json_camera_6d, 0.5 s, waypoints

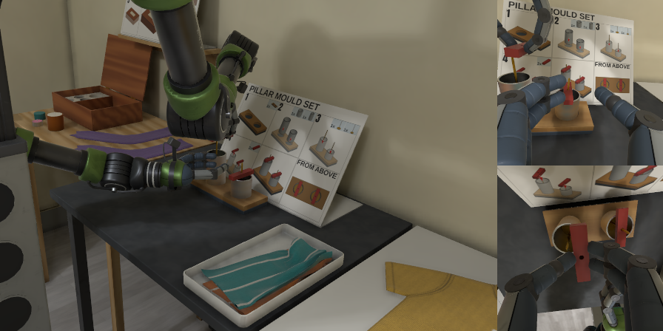R -76 -88 1284, -2 94 35, 69 27 -67, 13, tips 0 -13 143, 12 16 145, -12 16 146. L -79 -3 1176, 80 -18 57, 60 31 -74, 35, tips 0 27 145, 12 -25 147, -12 -25 147. Base. Camera 1394, 5 -92 -39
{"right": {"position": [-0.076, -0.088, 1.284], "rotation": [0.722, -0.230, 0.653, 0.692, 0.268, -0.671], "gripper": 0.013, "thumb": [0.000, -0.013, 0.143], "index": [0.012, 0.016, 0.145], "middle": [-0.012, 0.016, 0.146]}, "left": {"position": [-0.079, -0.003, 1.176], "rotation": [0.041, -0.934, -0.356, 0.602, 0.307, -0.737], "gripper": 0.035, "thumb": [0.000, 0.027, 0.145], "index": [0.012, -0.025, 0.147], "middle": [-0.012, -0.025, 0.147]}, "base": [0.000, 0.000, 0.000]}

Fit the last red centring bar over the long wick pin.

{"right": {"position": [-0.085, -0.091, 1.294], "rotation": [0.716, -0.231, 0.659, 0.698, 0.257, -0.668], "gripper": 0.000, "thumb": [0.000, 0.000, 0.138], "index": [0.012, 0.005, 0.141], "middle": [-0.012, 0.005, 0.141]}, "left": {"position": [-0.079, -0.003, 1.177], "rotation": [0.042, -0.933, -0.357, 0.602, 0.308, -0.736], "gripper": 0.035, "thumb": [0.000, 0.027, 0.145], "index": [0.012, -0.026, 0.146], "middle": [-0.012, -0.025, 0.147]}, "base": [0.000, 0.000, 0.000]}
